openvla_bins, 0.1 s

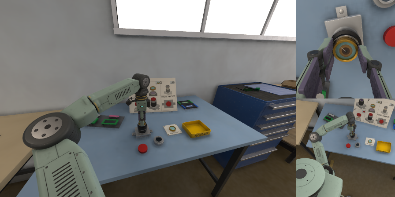R -37 133 600, 0 90 43, 7 43 -90, 40. Base. Camera 475, 0 -91 -42

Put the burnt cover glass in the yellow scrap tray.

134 123 127 128 128 128 64 128 128 128
